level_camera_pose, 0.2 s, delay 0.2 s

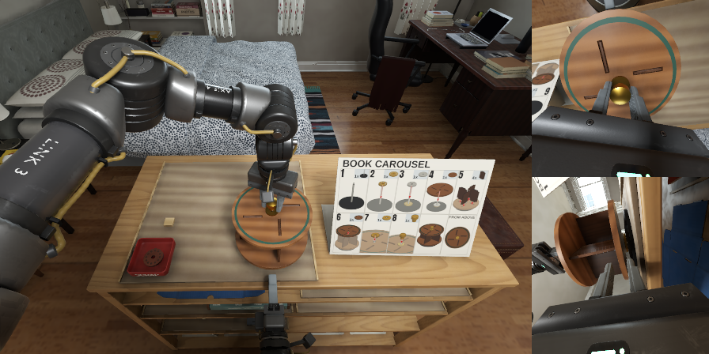R 18 692 269, -2 -1 100, 0 100 1, 24. L 16 543 415, 0 100 0, -93 0 37, 31. Camera 735, 0 73 69, 100 0 0
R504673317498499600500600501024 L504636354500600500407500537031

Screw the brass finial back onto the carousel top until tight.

R505673317498499600500600501024 L504637354500600500407500537000
